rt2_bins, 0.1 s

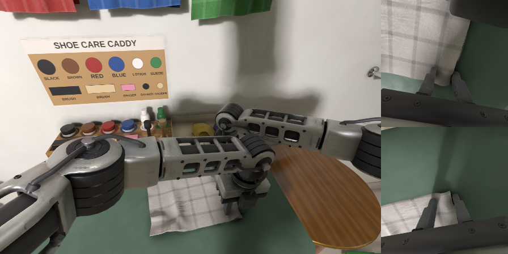R 490 -173 793, 0 4 -100, 3 -100 -4, 34. L 363 -176 793, 0 5 -100, 2 -100 -5, 33. Base. Head -10 37. Camera 125 -15 1265, 79 -14 -60, -17 -98 0

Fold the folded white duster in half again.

0 128 129 128 128 129 128 180 128 128 128 128 128 128 182 128 128 128 128 128
